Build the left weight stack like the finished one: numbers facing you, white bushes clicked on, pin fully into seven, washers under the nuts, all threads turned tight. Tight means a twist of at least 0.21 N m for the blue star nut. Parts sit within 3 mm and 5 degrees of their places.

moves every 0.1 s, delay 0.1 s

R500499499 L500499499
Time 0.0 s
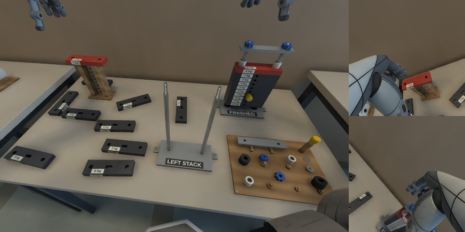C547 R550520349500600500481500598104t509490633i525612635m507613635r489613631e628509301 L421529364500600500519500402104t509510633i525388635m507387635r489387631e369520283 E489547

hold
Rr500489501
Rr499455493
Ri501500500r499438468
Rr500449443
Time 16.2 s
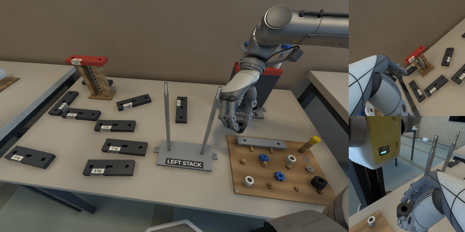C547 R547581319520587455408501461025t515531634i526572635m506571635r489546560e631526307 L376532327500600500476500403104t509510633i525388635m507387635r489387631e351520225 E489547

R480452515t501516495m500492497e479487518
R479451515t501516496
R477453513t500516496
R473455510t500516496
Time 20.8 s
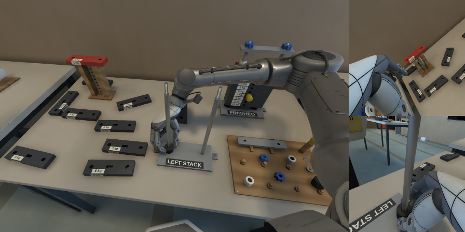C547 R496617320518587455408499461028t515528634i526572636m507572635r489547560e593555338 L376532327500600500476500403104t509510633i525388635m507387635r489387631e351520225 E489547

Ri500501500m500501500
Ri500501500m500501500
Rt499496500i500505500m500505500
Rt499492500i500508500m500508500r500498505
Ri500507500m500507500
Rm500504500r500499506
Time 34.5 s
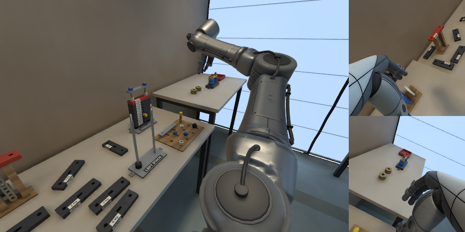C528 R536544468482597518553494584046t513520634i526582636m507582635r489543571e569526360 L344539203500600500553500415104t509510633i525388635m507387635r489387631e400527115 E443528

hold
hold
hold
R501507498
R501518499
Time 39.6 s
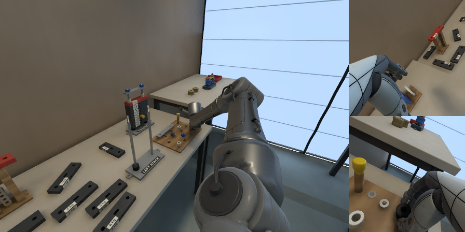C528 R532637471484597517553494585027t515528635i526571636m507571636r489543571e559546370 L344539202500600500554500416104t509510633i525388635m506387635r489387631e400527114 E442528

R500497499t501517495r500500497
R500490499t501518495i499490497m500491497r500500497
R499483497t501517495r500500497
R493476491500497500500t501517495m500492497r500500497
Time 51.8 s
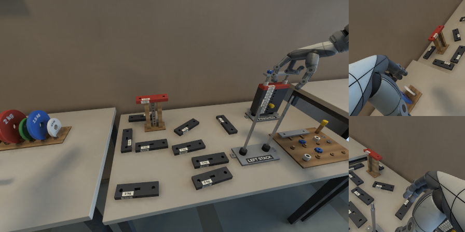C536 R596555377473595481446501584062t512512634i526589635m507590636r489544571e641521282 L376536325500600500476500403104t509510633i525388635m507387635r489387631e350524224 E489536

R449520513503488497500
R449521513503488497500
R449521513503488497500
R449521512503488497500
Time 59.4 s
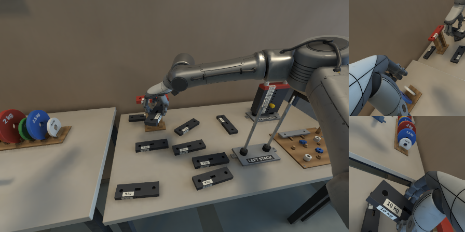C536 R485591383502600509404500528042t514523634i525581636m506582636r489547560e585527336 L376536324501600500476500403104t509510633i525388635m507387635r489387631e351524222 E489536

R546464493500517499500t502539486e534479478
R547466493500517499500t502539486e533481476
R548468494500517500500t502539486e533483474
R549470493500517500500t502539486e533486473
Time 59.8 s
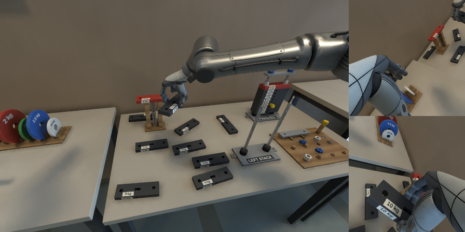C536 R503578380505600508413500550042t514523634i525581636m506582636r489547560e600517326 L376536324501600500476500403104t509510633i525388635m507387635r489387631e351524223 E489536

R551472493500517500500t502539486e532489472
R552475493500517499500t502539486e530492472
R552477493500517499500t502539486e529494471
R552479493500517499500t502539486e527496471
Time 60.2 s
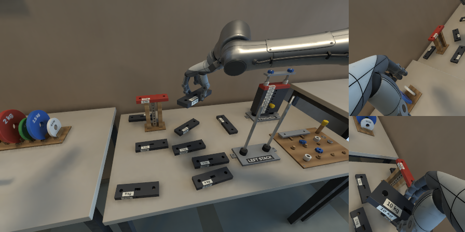C536 R524569378506600507428500570042t514523634i525581636m506582636r489547560e615513313 L376536324500600500476500403104t509510633i525388635m506387635r489387631e351524223 E489536

R553481493499517499500t502539486e526498470
R554482493499516499500t502539486e525499469
R554483492500515499500t501539486e524502469
R555485492500515499500t501539486e523504469
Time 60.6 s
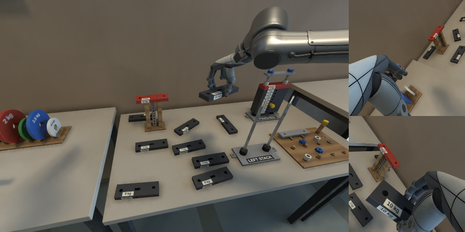C536 R546562375507600505447500585042t514523634i525581636m506582636r489547560e627512300 L376536324500600500476500403104t509510633i525388635m507387635r489387631e351524223 E489536

R555488492500514499500t501539486e522506469
R555489493500514499500t501539486e519506470
R555490493500513499500t501539486e518508470
R555491492500512499500t501539486e516509471
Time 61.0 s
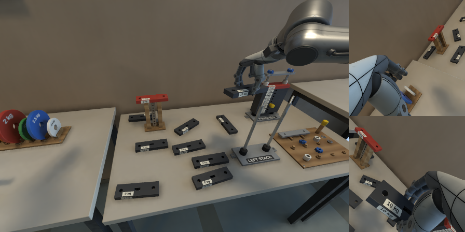C536 R568559372508600503465500594042t514523634i525581636m506582636r489547560e637515286 L376536325500600500476500403104t509510633i525388635m507387635r489387631e350524223 E489536

R553493492500510499500t501539486e515509472
R549494493500509499500t501539486
R540495494500507500500t501539486
R530496495500504499500t501539486
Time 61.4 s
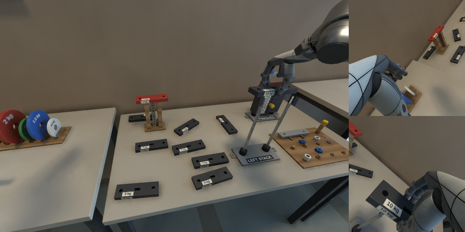C536 R592558369508600502480500598042t514523634i525581636m506581636r489547560e644520271 L376536325500600500476500403104t509510633i525388635m507387635r489387631e350524223 E489536

R518495497500502499500t500539486
R506495498t500539486
Rt500539486
Rt500539486
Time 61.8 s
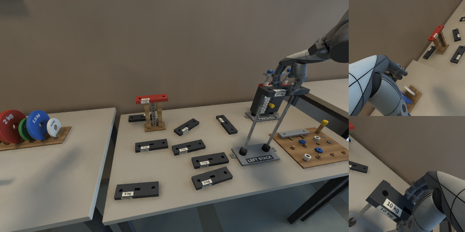C536 R597558369509600501481500598042t514523634i525581636m506581636r489547560e645521269 L376536325500600500476500403104t509510633i525388635m507387635r489387631e350524223 E489536

Rt500539486
Rt500539486
Rt500539486
R498495498t500539486
Rt500539486
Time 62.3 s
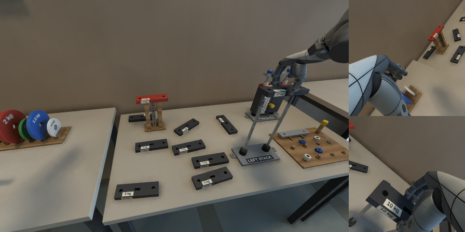C536 R596558369509600501481500598042t514523634i525581636m506581636r489547560e645521269 L376536325500600500476500403104t509510633i525388635m507387635r489387631e350524223 E489536

Rt500539486
R499496498t499539486
Rt499539486
R499497498501500500500t499539486
R499500498503501499500t499539486m500477492
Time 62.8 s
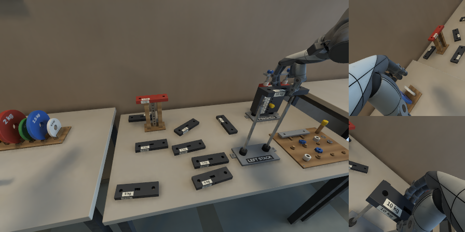C536 R596558368509600501481500598042t514523634i525581636m506581636r489547560e645521269 L376536325500600500476500403104t509510633i525388635m507387635r489387631e350524223 E489536

R498505498505500499500t499539486
R498510497505500499500t499539486
R498513497504500500500t499539486i498478494
R499515498t499539486
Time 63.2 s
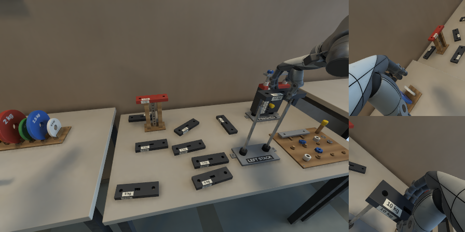C536 R596562368510599507482495598042t514523634i526581636m508581636r489547560e646522267 L376536325500600500476500403104t509510633i525388635m507387635r489387631e350524223 E489536

R499516499t499539486
R499517499t499539486
R499517498t499539486
R500523498t499539486
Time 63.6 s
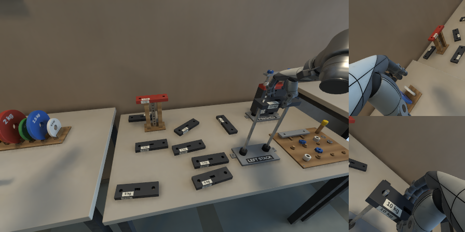C536 R595571369510599508482494598042t514523634i526581635m508581636r489547560e646523266 L376536325500600500476500403104t509510633i525388635m507387635r489387631e350524223 E489536

R499532498t499539486m499478492
R499539498t499539486
R499543498t499539486
R499545498t499539486
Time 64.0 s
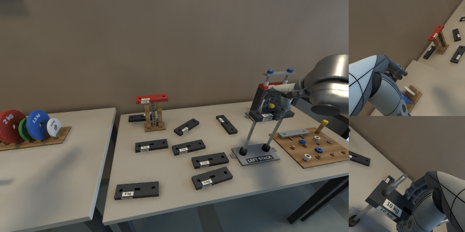C536 R596588369510599508482494598042t514523634i526581635m508581636r489547560e646525267 L376536325500600500476500403104t509510633i525388635m507387635r489387631e350524223 E489536

R499546497t499539486
R499545497t499539486
R499545498t499539486
R499545498t499539486e495509522
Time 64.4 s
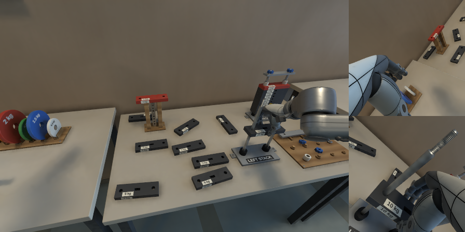C536 R596609369510599508482494598042t514523634i526581635m508581636r489547560e646528273 L376536325500600500476500403104t509510633i525388635m507387635r489387631e350524223 E489536

R499544498t499539486e495509522
R499537498t499539486e495510520
R499530498t499540486e496511517
R499520498t499539486e496509514
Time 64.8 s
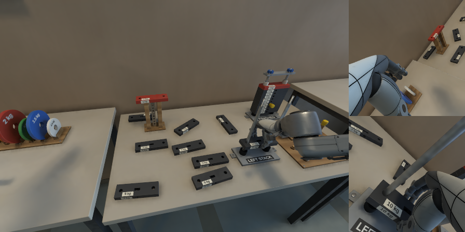C536 R595624369510599508482494598042t514523634i526581635m508581636r489547560e644530279 L376536325500600500476500403104t509510633i525388635m507387635r489387631e350524223 E489536

R499513498t499539486
R499505498t499539486
Rt499539486
Rt499539486
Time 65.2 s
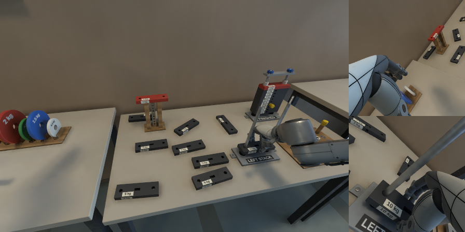C536 R596630369510599508482494598042t514523634i526581635m508581636r489547560e644533283 L376536325500600500476500403104t509510633i525388635m507387635r489387631e350524223 E489536

Rt499539486
R499500498t498530491i499484496m499483494
Rt499511498i500494499m500494498
Rt500499500i500501500m500501500
hold
Rt500499500
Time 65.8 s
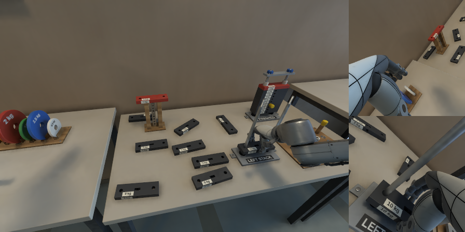C536 R595630369510599508482494598047t514521634i526583635m508584636r489547560e644533283 L376536325500600500476500403104t509510633i525388635m507387635r489387631e350524224 E489536

R500499499i499500500m500500499
Rt500498500i500502500m500502500
Rt499493500i500506500m500506500r500498503
Rt498489500i500510500m499508500r500497507
Rt499493500i500506500m499505500r500497507
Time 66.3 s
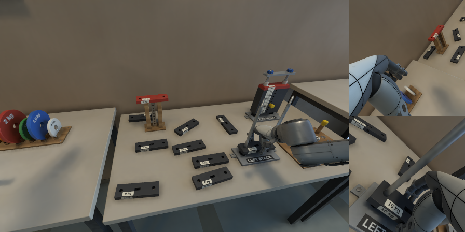C536 R595630369510599508482494598056t513516634i526588635m508588636r489546562e644533283 L376536325500600500476500403104t509510633i525388635m506387635r489387631e350524224 E489536

Rt500498500i500501500m499501500r500499506
Ri500498500m500499500r500500504
Ri500498500r500500503
hold
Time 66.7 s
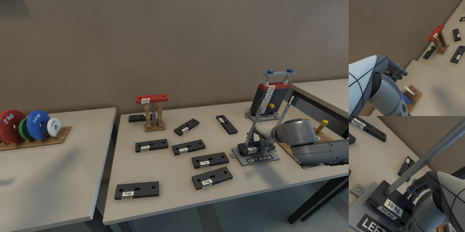C536 R595630369510599508482494598063t512511634i525590635m507590636r489544570e644533283 L376536325500600500476500403104t509510633i525388635m506387635r489387631e350524224 E489536

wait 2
R500498499
R500491499
R500484499
R500477499
R500472499
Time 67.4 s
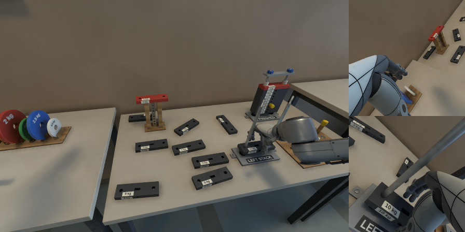C536 R595627369510599508482494598063t512512634i525590635m507590636r489544571e644532282 L376536325500600500476500403104t509510633i525388635m507387635r489387631e350524224 E489536

R500462499
R500453499
R500447499
R499444499499501500500
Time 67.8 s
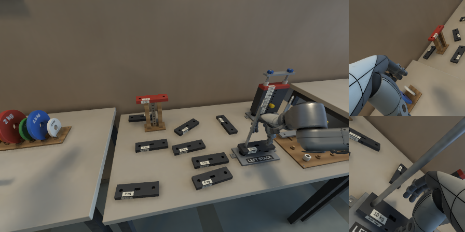C536 R595612369510599508482494598063t512512634i525590635m507590636r489544571e646528275 L376536325500600500476500403104t509510633i525388635m507387635r489387631e350524224 E489536

R497444500
R495444500
R494444500
R492443501
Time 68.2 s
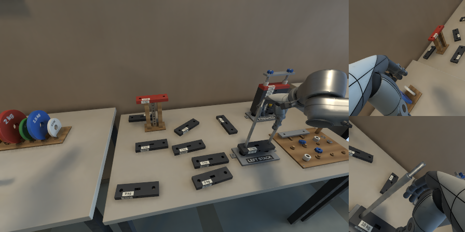C536 R594589369510599508483494598063t512512634i525590635m507590636r489544571e646525269 L376536325500600500476500403104t509510633i525388635m507387635r489387631e350524224 E489536

R488445502499501500500
R483447502
R476450503
R469455504500501500500e486484526
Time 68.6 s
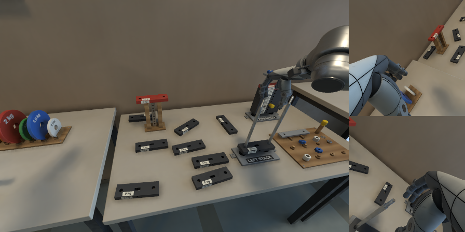C536 R588564370509599507483495598063t512512634i525590635m507590636r489544571e644521273 L376536325500600500476500403104t509510633i525388635m506387635r489387631e350524224 E489536

R459469506e481481533
R452484507500501499500
R449503507499501500500
R449515507499501500500
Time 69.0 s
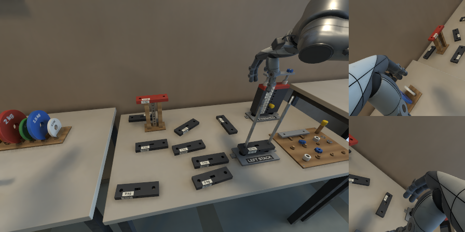C536 R574554372510599506484495599063t512512634i525590635m507590636r489544571e638515283 L376536325500600500476500403104t509510633i525388635m507387635r489387631e350524224 E489536

R451524505
R453528502500501501500e474496536
R454530498500501501500e473497534
R454530494500501501500
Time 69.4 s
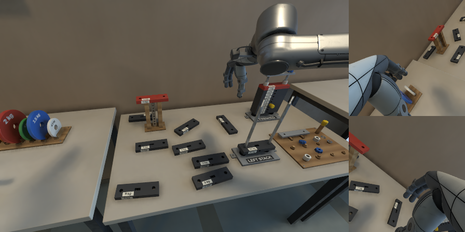C536 R553562375510599505486497599063t512512634i525590635m507590636r489544571e628512299 L376536325500600500476500403104t509510633i525388635m507387635r489387631e351524223 E489536

R455530491
R456530488500501501500
R457530485
R457530482499501500500e463505532
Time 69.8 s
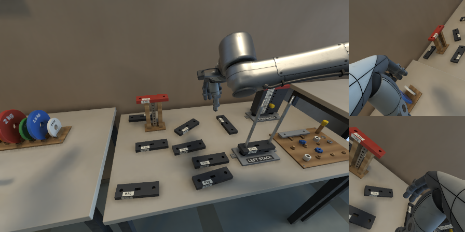C536 R534575372510599504488497599063t512512634i525590635m507590636r489544571e616513312 L376536325500600500476500403104t509510633i525388635m507387635r489387631e351524223 E489536

R458529479e462505530
R459529477e461509529
R460529475500500501500e460512527
R461528475499501501500e458514526
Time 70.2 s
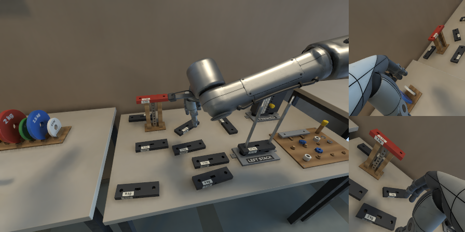C536 R516588363510599503489498599063t512512634i525590635m507590636r489544571e601516325 L376536325500600500476500403104t509510633i525388635m507387635r489387631e351524223 E489536

R462528473e455514524
R463528471e453515522
R464528469e451517519
R464527468500501501500e451519517
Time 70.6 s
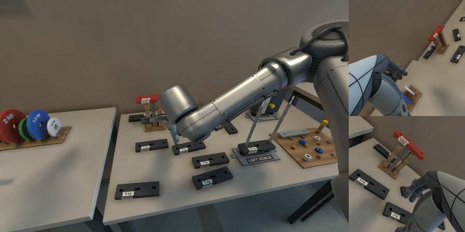C536 R499600352510599502490499599063t512512634i525590635m507590636r489544571e582521335 L376536325500600500476500403104t509510633i525388635m507387635r489387631e351524223 E489536

R465527468499501501500e449520513
R465527467
R465526466
R466525466
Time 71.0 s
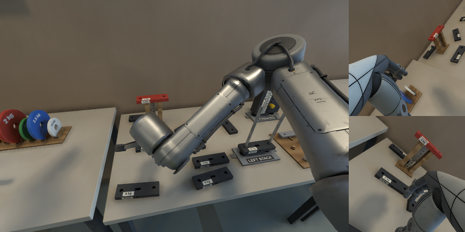C536 R482613338509600502491499600063t512512634i525590635m507590636r489544571e555532341 L376536325500600500476500403104t509510633i525388635m507387635r489387631e351524223 E489536

R469524468500501501500e450522499
R472522470
R478517477
R486511484499500500500
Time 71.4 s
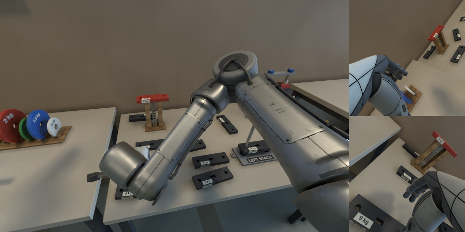C536 R471622326509600502492499600063t512512634i525590635m507590636r489544571e540538341 L376536325500600500476500403104t509510633i525388635m507387635r489387631e351524224 E489536

R494505491
hold
hold
R501499500
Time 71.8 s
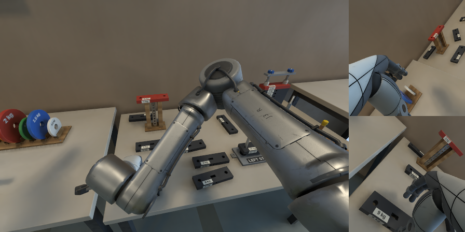C536 R466625322509600501492500600063t512512634i525590635m507590636r489544571e534541340 L376536325500600500476500403104t509510633i525388635m507387635r489387631e351524224 E489536

hold
hold
R502500500
R502500501
hold
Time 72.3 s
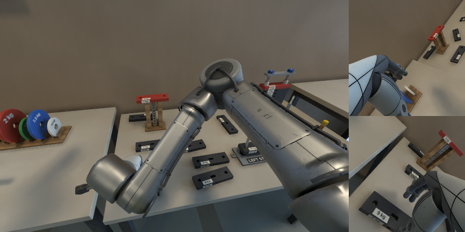C536 R467625322509600501492500600063t512512634i525590635m507590636r489544571e534541340 L376536325500600500476500403104t509510633i525388635m506387635r489387631e351524224 E489536

hold
hold
R502507499
R502515499t500509500i500496500m500495499
R502523499500499500500t500501500i500499500m500498500
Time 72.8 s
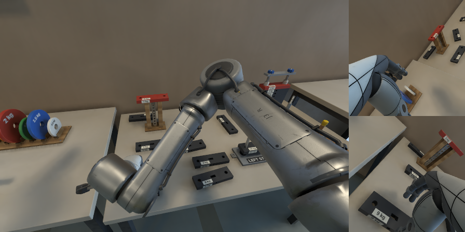C536 R467627322509600501492500600062t512512634i525590635m507590636r489544571e534544340 L376536325500600500476500403104t509510633i525388635m507387635r489387631e351524224 E489536

R502525500t500507500i500496500m500496500e498517501
R502523499t500498500i501500500m500501500e497516500 Le499503503
R501517499i501500500e497512501
R501509499i500501500m500501500
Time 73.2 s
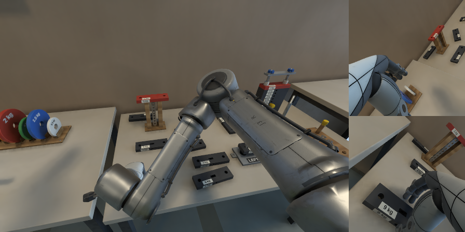C536 R467636322509600501491500600053t513517634i526587636m507586635r489544571e533549340 L376535325500600500476500403104t509510633i525388635m507387635r489387631e351524224 E489536

hold
hold
hold
Rt500502500i500498500m500498500
Rt501505500i500495500m500495500
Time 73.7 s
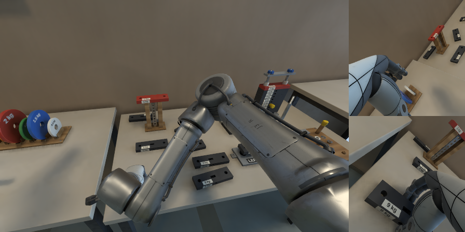C536 R467639322509600501491500600056t513515634i526587636m507587635r489544571e533551340 L376536325500600500476500403104t509510633i525388635m507387635r489387631e351525224 E489536

Ri500495500m500495500
Rt501504500i500495500m500495500
Rt501504500i500495500m500495500
Rt500506499i500496499m500496499
Rt502523495i499489498m499490497r500500498
Rt504537489i498482496m499483494r500500497
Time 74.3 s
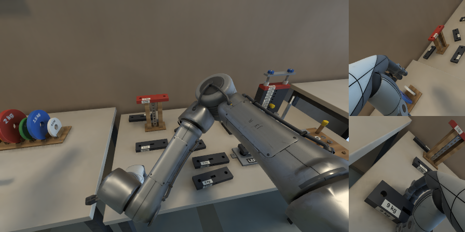C536 R467639322509600501491500600047t513519634i526582636m507582636r489544571e533551340 L376536325500600500476500403104t509510633i525388635m507387635r489387631e351525224 E489536

R501498499t504541486i498479495m499480493r500500497
R501491499t504541486i498477495m499478493r500500497
R502483501t504541486r500500497
R507474506t504541485i497478494m499478492r500500497
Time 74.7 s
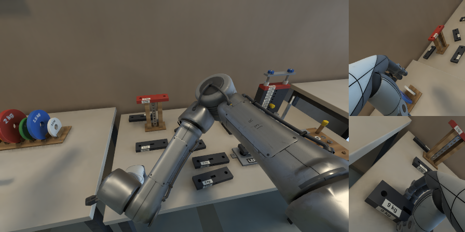C536 R467638322509600501491500600043t514522634i526581635m507581635r489544567e533551340 L376536325500600500476500403104t509510633i525388635m507387635r489387631e351525224 E489536

R514465512t504541485r500501497
R522460520t504541485r500501497e534468504
R526458525500499501500t504541485r500501497e542465502
R529459527500499500500t504541485e545464499
